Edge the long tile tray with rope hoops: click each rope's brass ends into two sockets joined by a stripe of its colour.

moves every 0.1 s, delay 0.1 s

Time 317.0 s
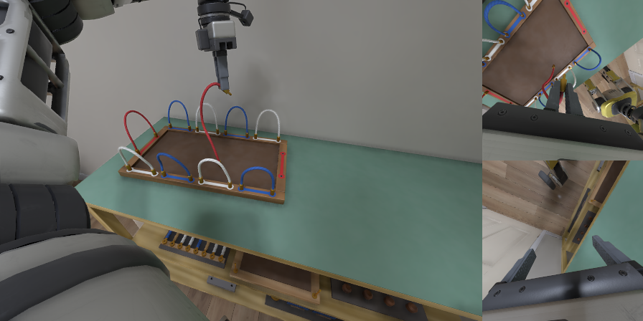C541 R595561242500600500465500594110e592477176 L487539369508598483545481412011e432496328 E535541

L503500505499481502500
L503500505498481502500
L503500506498481502500
L503500506499481502500
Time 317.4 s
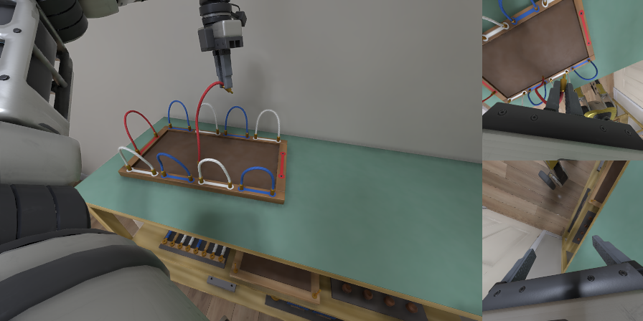C541 R595561242500600500465500594110e592477176 L489539371510598484568481429011e434495329 E535541

L503500505499481502500
L503500505498481502500
L503500506498481502500e503505503
L503500506498481502500e502507504
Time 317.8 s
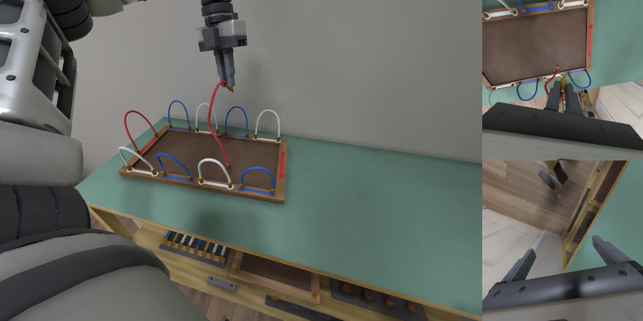C541 R595561242500600500465500594110e592477176 L490539374512598485586482452011e436496329 E535541

L503500506498481501500
L503500505498481501500
L503500505498481502500
L503500505498481502500
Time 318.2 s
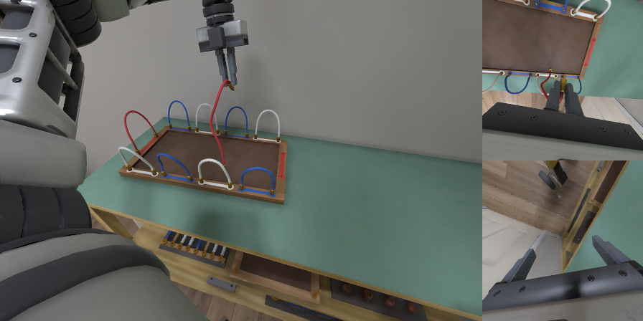C541 R595561242500600500465500594110e592477176 L491539376514598485595483476011e437497330 E535541

L503500506497481502500
L503500506497481502500
L503500505498481501500
L503499505498481501500e502504502
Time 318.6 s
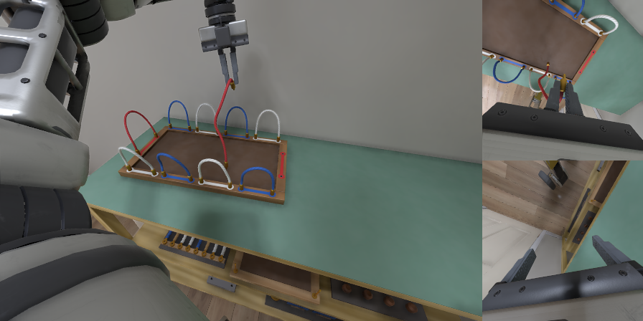C541 R595561242500600500465500594110e592477176 L493539378516598486599485508011e439496331 E535541

L503499505497481502500
L503500506497481502500
L504500506497481501500
L503500505497481501500
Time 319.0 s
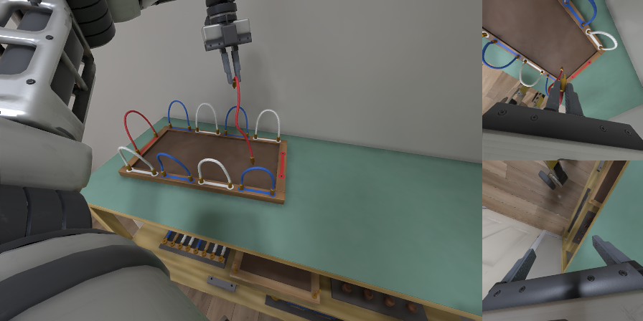C541 R595561242500600500465500594110e592477176 L494539381518597486592488537011e442497331 E535541

L503500505497481502500
L503500506497481502500
L503500506497481501500
L503500505497481501500
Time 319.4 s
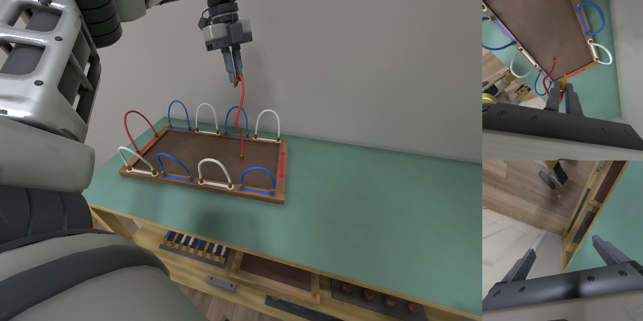C541 R595561242500600500465500594110e592477176 L495539383519597487578493562011e444497332 E535541

L503500505496481501500e505505503
L503503505496483501500
L503507505496484500500
L504512503496487498500
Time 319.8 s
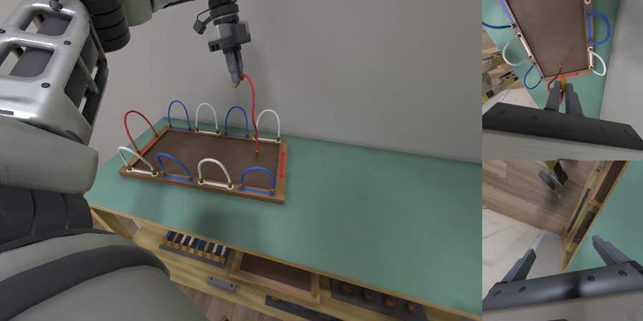C541 R595561242500600500465500594110e592477176 L497540385521597487562497579011e446499333 E535541

L504517502495490496500
L503525501495493494500
L503531500495495493500
L504537498495498492500
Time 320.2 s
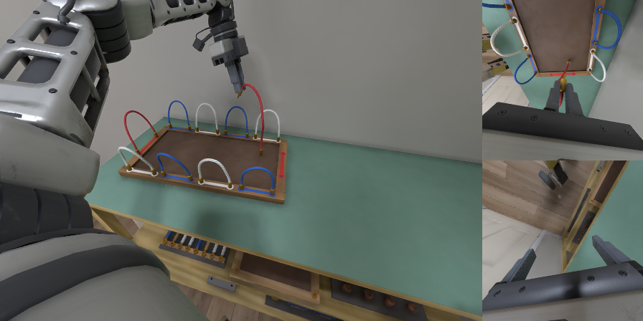C541 R595561242500600500465500594110e592477176 L498550386530594483549500587011e443505335 E535541

L506539496495500491500
L508538493495500490500
L512535489494500490500
L516532484495500491500
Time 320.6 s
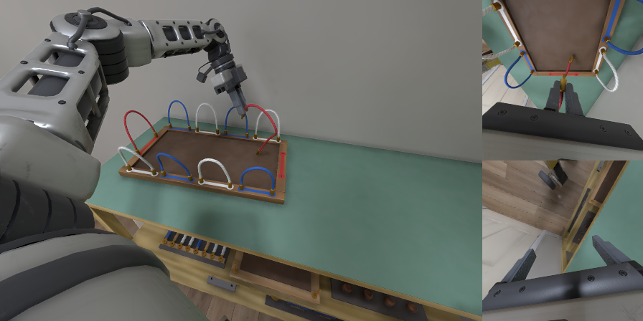C541 R595561242500600500465500594110e592477176 L502567383543587475549500587011e438514336 E535541

L520530480495500491500
L525527475495500491500
L528526471495500491500e495512500
L530524469495500491500e499510501
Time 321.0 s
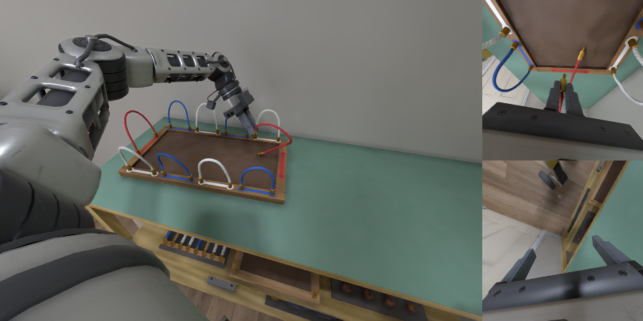C541 R595561242500600500465500594110e592477176 L513579372554578469549500587011e436520337 E535541

L529523470495500492500
L527522472496500493500
L525521475497500494500
L521519480498500495500
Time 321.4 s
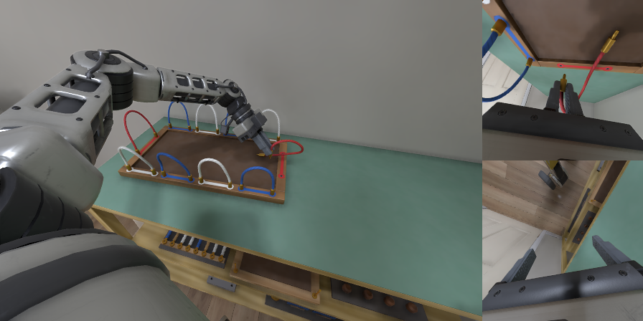C541 R595561242500600500465500594110e592477176 L524589360562570465549500587011e437526338 E535541

L518516485498500496500
L513513490
L508509494
L505506497
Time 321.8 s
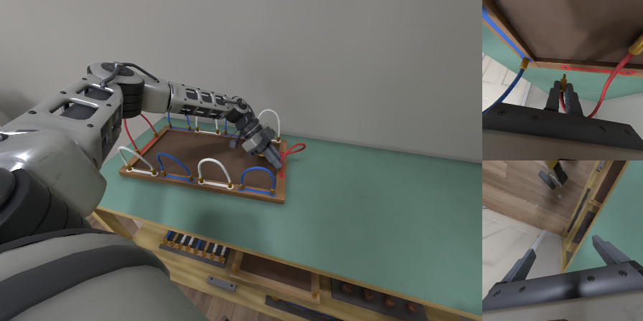C541 R595561242500600500465500594110e592477176 L530594356564567464549500587011e440529338 E535541

L503504498
hold
hold
hold
L500504500
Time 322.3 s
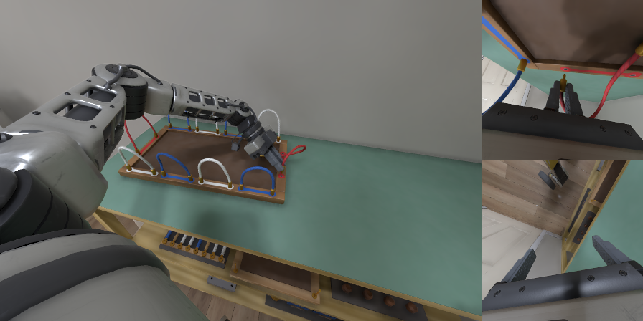C541 R595561242500600500465500594110e592477176 L531595355564567464549500587011e441530338 E535541

L500508500
L500510500
L500510500
L500510500
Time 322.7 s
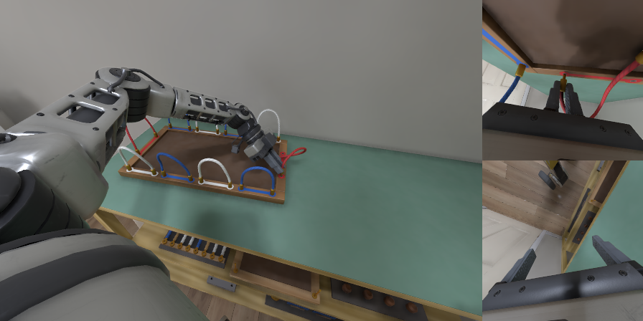C541 R595561242500600500465500594110e592477176 L531599355565567464549500587011e441532338 E535541

L499510499500500501500
hold
hold
L497513498501500503500
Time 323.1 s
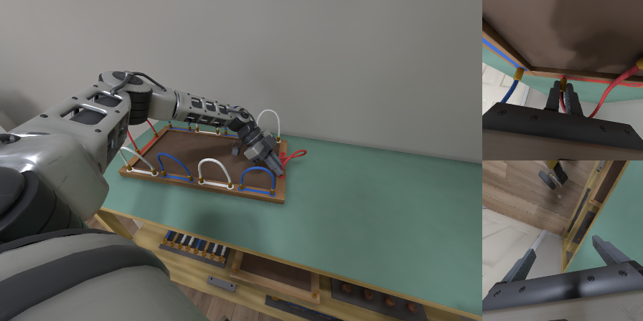C541 R595561242500600500465500594110e592477176 L531600355565567464549500587011e442533339 E535541

L496519497501500505500
L496519497
hold
hold
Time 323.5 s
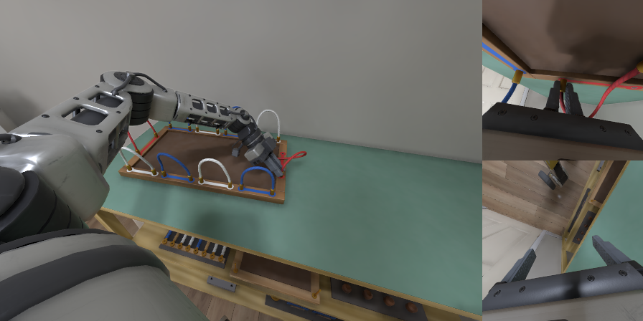C541 R595561242500600500465500594110e592477176 L531602355564568465548499587011e442533339 E535541

hold
L497506499499501501500
L499499501499501499500
L500498501
hold
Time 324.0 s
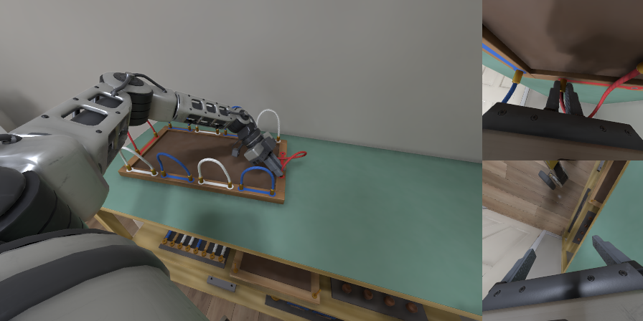C541 R595561242500600500465500594110e592477176 L531601355565567464549500587011e442533338 E535541

hold
hold
L499499501500500500517
L499500500
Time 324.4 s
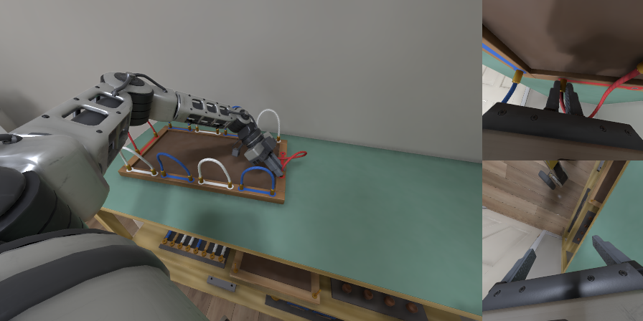C541 R595561242500600500465500594110e592477176 L531601355564567463549500587013e442533338 E535541

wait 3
L500501500
hold
hold
L498498501
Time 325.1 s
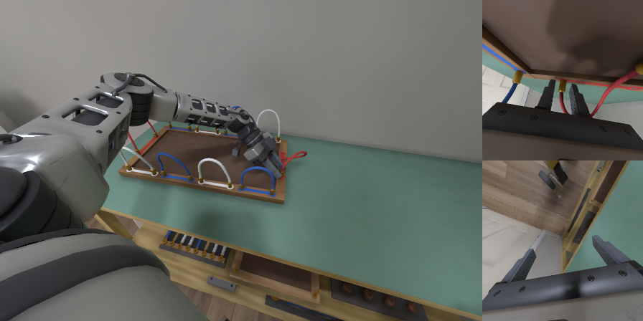C541 R595561242500600500465500594110e592477176 L531601355565567464549500587028e442533339 E535541

L495495503
L491490505501500501500
L489488507501500503500
L488488509502499506500
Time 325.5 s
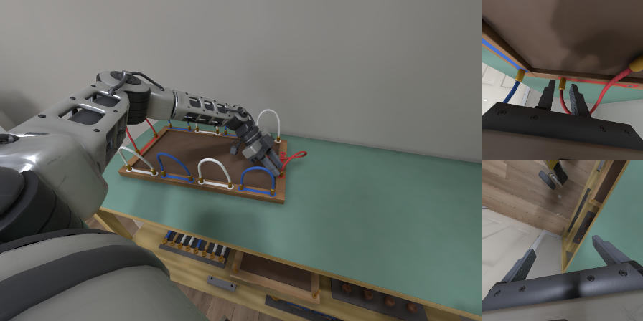C541 R595561242500600500465500594110e592477176 L529599356564568464549500587028e440532338 E535541

L490490510504499510500
L494492509505499513500
L497495507506499516500
L498497507507499517500
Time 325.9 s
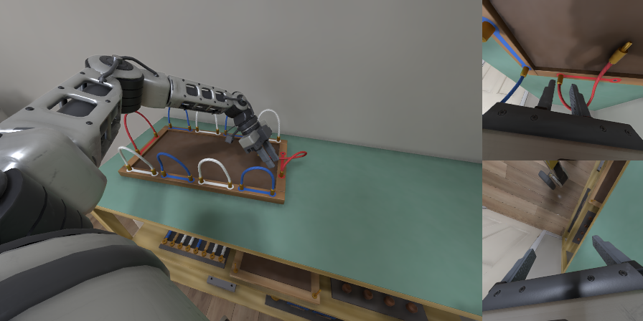C541 R595561242500600500465500594110e592477176 L525595360553579469548502588028e442523338 E535541

L499497508508499518500
L498497508508499518500e523486501
L499496508508498518500e520492500
L499497508508498517500e522494500
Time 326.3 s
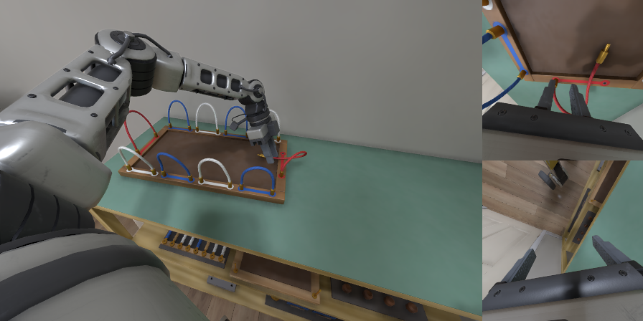C541 R595561242500600500465500594110e592477176 L524593364530593480545505589028e451517339 E535541

L500498507508499517500e524495499
L500498506508499517500e527494498
L501499505508498517500e529496497
L502499506508498517500e532501497
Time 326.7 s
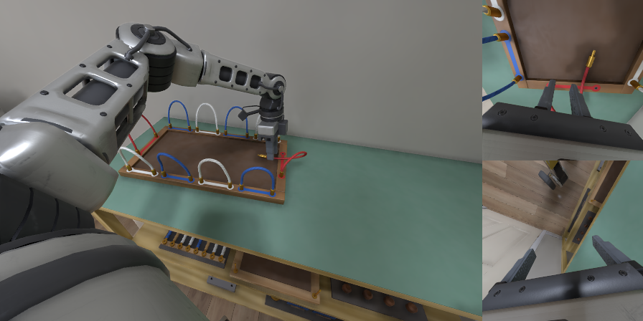C541 R595561242500600500465500594110e592477176 L524592367505600492542505591028e463515338 E535541

L503500505508498518500e533502494
L504501504509499517500e536502493
L504501504509499517500e533508492
L503500505509498517500e532512491
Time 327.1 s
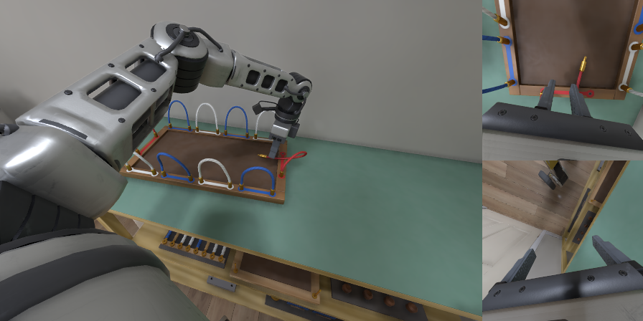C541 R595561242500600500465500594110e592477176 L525592369480598505538504592028e477516335 E535541

L503500505508498517500e533513488
L503500505508499515500e530516489
L502501504507499513500e526514488
L501501502505499509500e519508490
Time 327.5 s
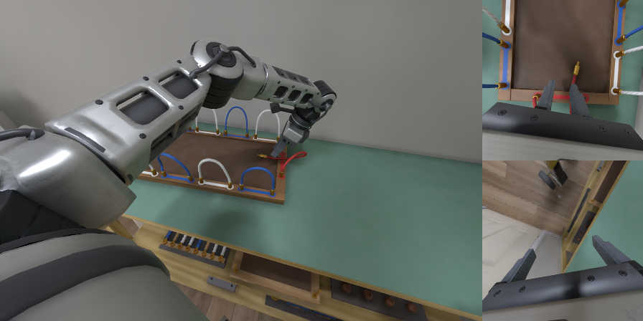C541 R595561242500600500465500594110e592477176 L527592371457589515535501594028e490523330 E535541

L501500501503500505500
L501499501502500502500
L500500501501500501500
L500500500
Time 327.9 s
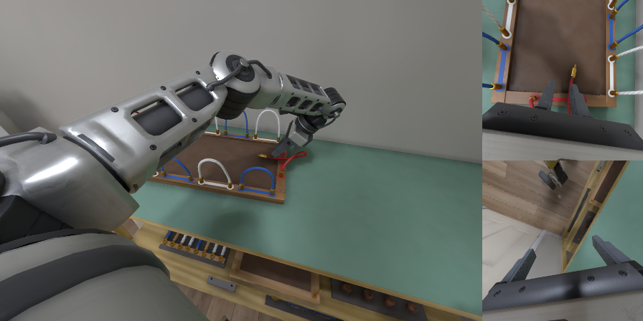C541 R595561242500600500465500594110e592477176 L527592371451585518535500594028e493524329 E535541

hold
hold
hold
L496504507501501503500
L491508515502502506500
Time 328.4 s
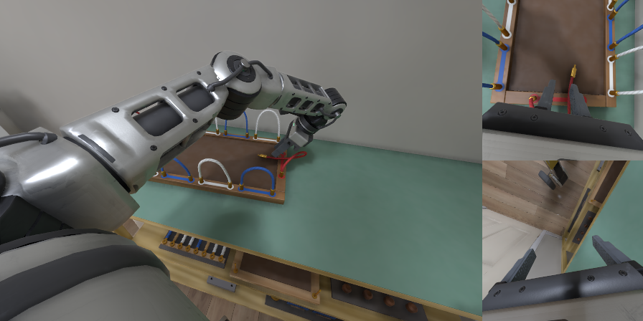C541 R595561242500600500465500594110e592477176 L527592372451585519535500594028e494525328 E535541

Re500500499 L487517520503503508500e509527495
L485523522503503507500
L486525516502501505500
L491521508
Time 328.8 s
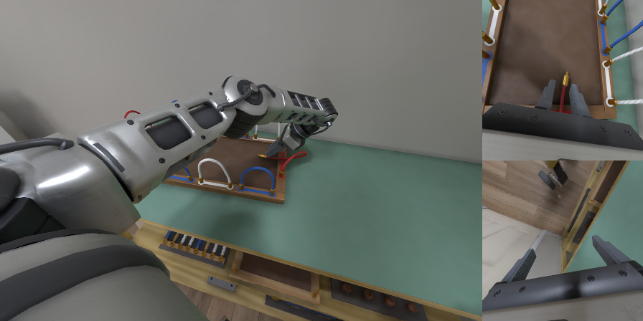C541 R595561242500600500465500594110e592477176 L521600380443578523538500593028e498537325 E535541

L496515502
L499508501
L500503501
hold
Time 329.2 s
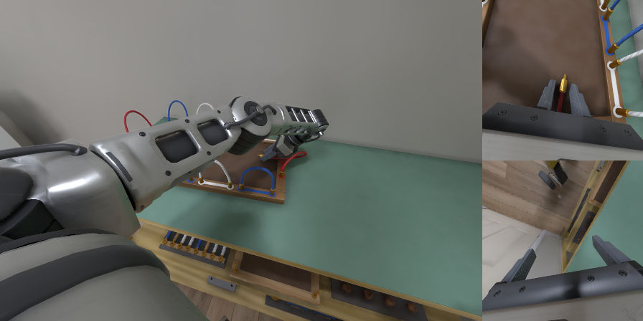C541 R595561242500600500465500594110e592477176 L519605381442578524538500593028e499540324 E535541

hold
L500500500500501500471
hold
L500500500500500500500
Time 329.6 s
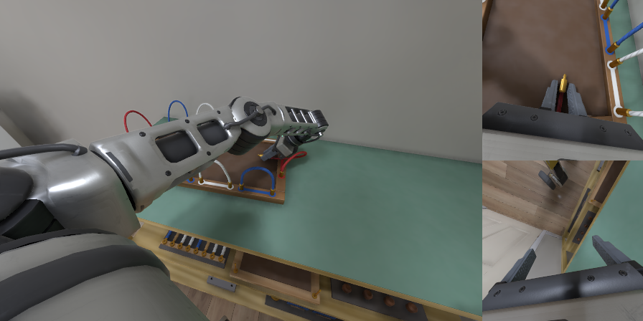C541 R595561242500600500465500594110e592477176 L519606381442578524539500592012e498540324 E535541

hold
hold
hold
L500498500500500498500e491496507
L500494500500499495500
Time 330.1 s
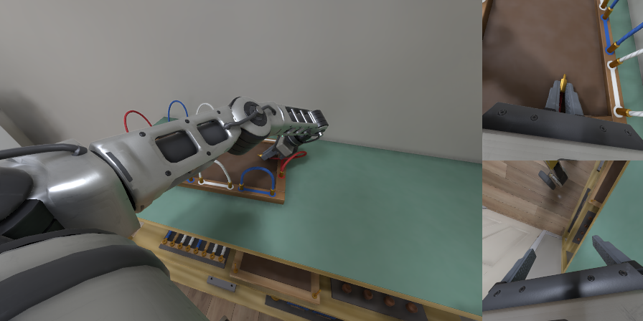C541 R595561242500600500465500594110e592477176 L519606381442578524539500592011e497540325 E535541

L500489501500498490500
L501487500500497486500
L503488500500497483500
L505490500500497481500
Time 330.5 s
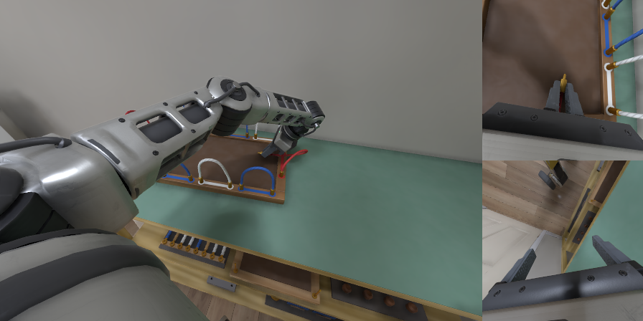C541 R595561242500600500465500594110e592477176 L520601381455586523535493593011e485530333 E535541

L507492501499496480500
L509495502499496480500
L509497502499496481500
L509497501498496481500
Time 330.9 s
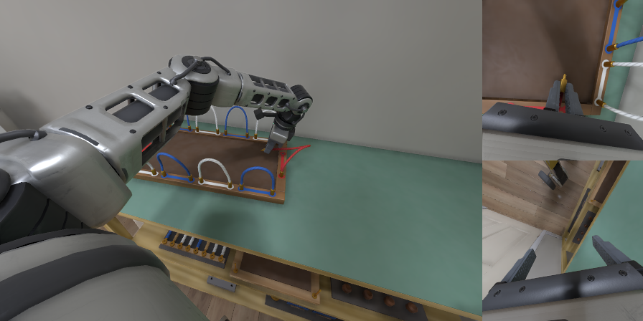C541 R595561242500600500465500594110e592477176 L523598382481596521527485595011e471525338 E535541

L509497502498496480500
L509497502498496481500
L509498502497496481500
L510497501497496481500
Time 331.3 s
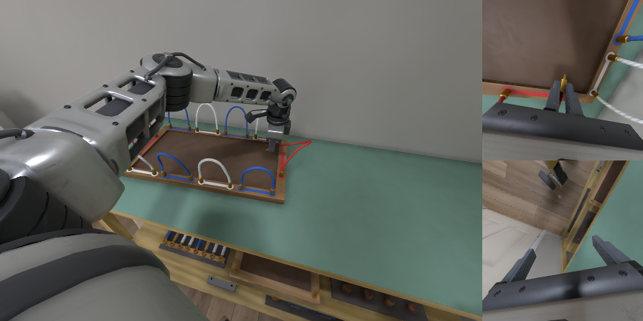C541 R595561242500600500465500594110e592477176 L526597383504598518517481597011e463526339 E535541

L509497501497496481500
L509497501497496480500
L509498502496497480500
L509497502495497481500
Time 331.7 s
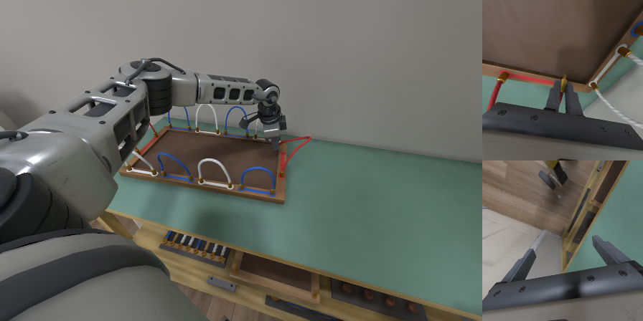C541 R595561242500600500465500594110e592477176 L531596383535593514505483598011e450530340 E535541

L509497502495497481500
L510498501495497481500
L509498501495497481500
L508499501495497482500
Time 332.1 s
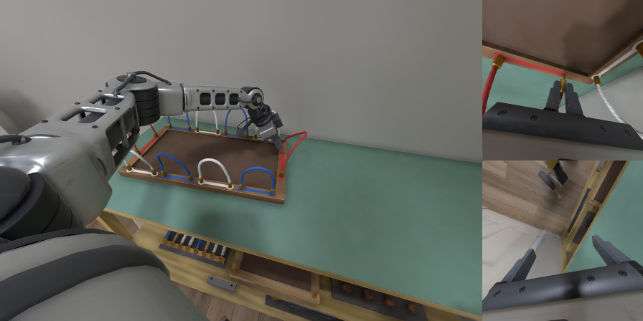C541 R595561242500600500465500594110e592477176 L535594384559580510497491599011e444537338 E535541

L506501501495497484500
L504503501496498486500
L502503501497499490500
L500503501498499494500
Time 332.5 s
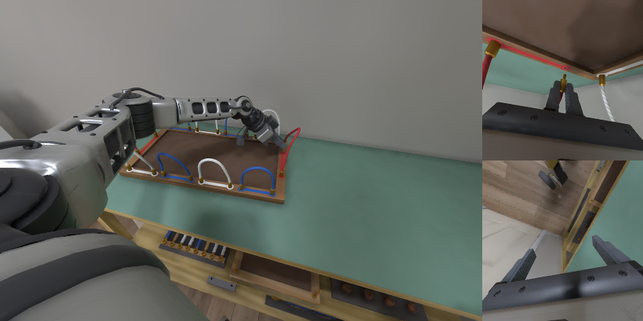C541 R595561242500600500465500594110e592477176 L537595384575565507492499600011e440544337 E535541

hold
hold
hold
hold
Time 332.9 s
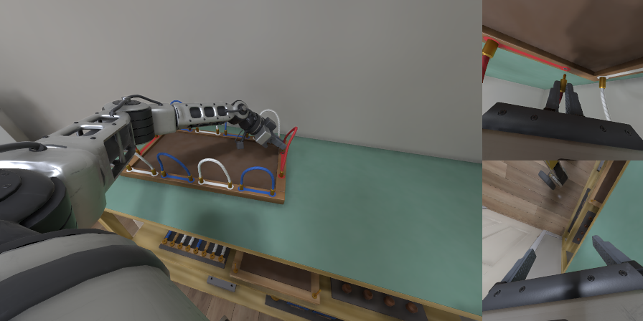C541 R595561242500600500465500594110e592477176 L537596384577563507491500600011e440545336 E535541

hold
L501500499
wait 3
L500505499
L500509499
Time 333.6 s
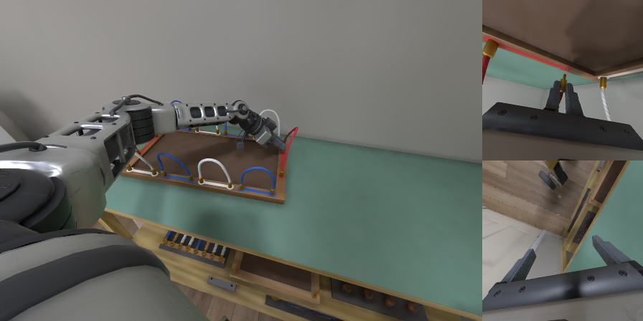C541 R595561242500600500465500594110e592477176 L538596384577563507491500600011e440545336 E535541

L500511499
L500510500
L500510499
L499510498499501501500
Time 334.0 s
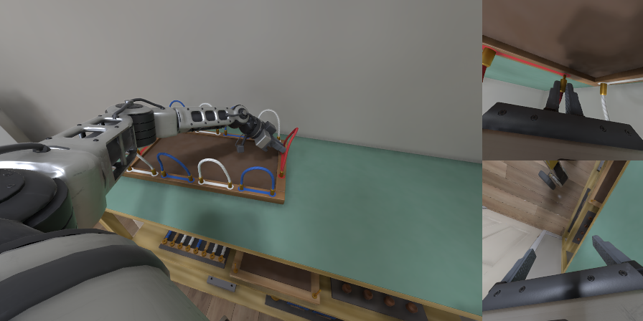C541 R595561242500600500465500594110e592477176 L538600384578563507491500600011e441547336 E535541

L499508498499501502500
hold
hold
L498514496498501503500
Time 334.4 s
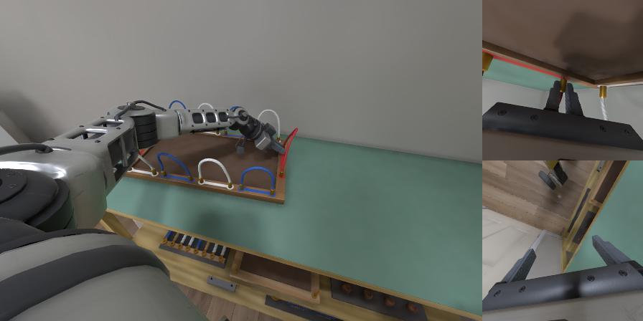C541 R595561242500600500465500594110e592477176 L538601384578563507491499600011e441548336 E535541

L497521495498501505500
L497520494
L496518494
hold
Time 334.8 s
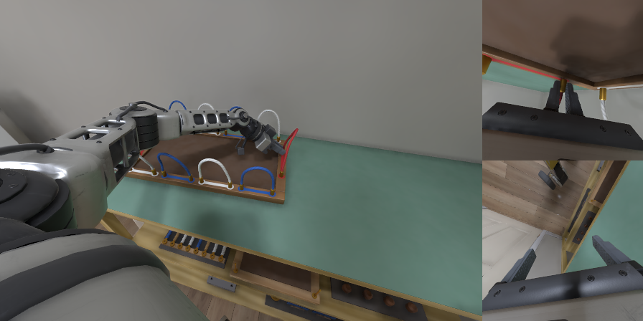C541 R595561242500600500465500594110e592477176 L538602385577563508491499600011e442548337 E535541

hold
L498508497498501502500
L500500499499501499500
L500498500
hold
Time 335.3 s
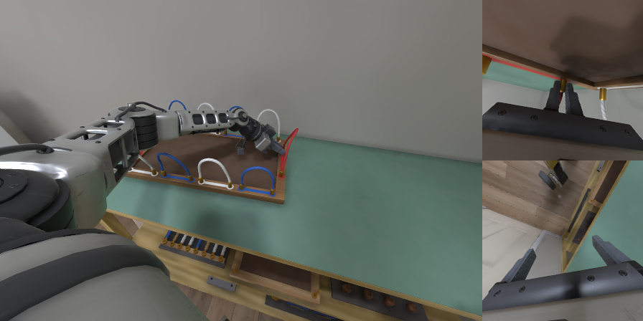C541 R595561242500600500465500594110e592477176 L538601384578562507491500600011e441548336 E535541

hold
L500499499500500500517
L500501499
hold
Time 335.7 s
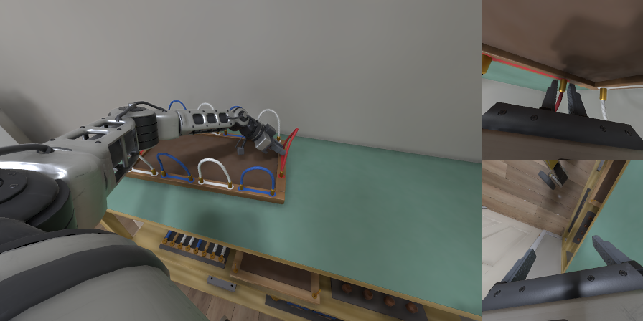C541 R595561242500600500465500594110e592477176 L538601384578563507491500600028e442548336 E535541

hold
hold
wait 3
L497498499
L494496499
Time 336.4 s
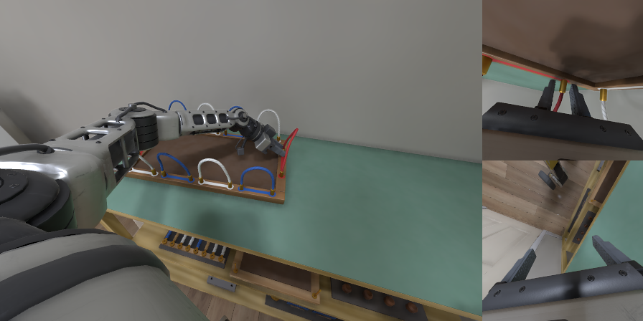C541 R595561242500600500465500594110e592477176 L537602384578563507491500600028e441548336 E535541

L490491500500500501500
L486487499500500502500
L482482498500500505500
L480478498499500508500
